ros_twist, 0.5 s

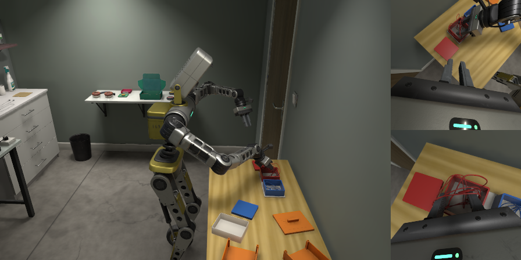R 569 50 866, 51 40 -76, 64 -77 3, 49. L 429 225 1058, 37 -44 -82, -77 -64 0, 16. Base. Camera 393 -1514 1801, -15 90 -41, 99 17 -1

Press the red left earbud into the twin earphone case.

right_twist: {linear: {x: 0.003, y: -0.024, z: -0.057}, angular: {x: -0.49, y: 0.41, z: 0.07}}
right_gripper: {position: 0.049}
left_twist: {linear: {x: 0.000, y: 0.000, z: 0.000}, angular: {x: 0.00, y: 0.00, z: 0.00}}
left_gripper: {position: 0.016}
cmd_vel: {linear: {x: 0.000, y: 0.000}, angular: {z: 0.000}}
